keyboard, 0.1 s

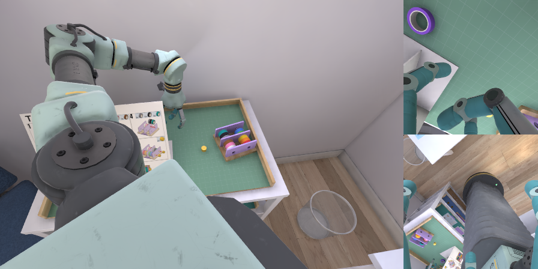R 449 140 -142, 0 100 0, -84 0 -54, 142, tips 0 -82 147, 71 41 147, -71 41 147. L -115 585 539, -8 99 -12, 34 14 93, 53, tips 0 -29 102, 33 -18 147, -33 -19 146. Base. Head 51 51. Camera 683, 0 78 62, 100 0 0

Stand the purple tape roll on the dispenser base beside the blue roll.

L> a22 f6 w1 k1 e3
